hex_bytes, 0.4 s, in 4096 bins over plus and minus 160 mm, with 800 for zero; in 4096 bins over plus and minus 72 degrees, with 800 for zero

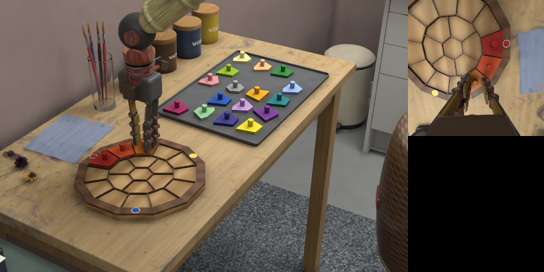R -149 825 1306, -1 100 0, -85 -1 53, 27. Base. Camera 1721, 0 53 85, 100 0 0

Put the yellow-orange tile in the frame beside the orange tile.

7F47FD7E4800800800CBE800800800
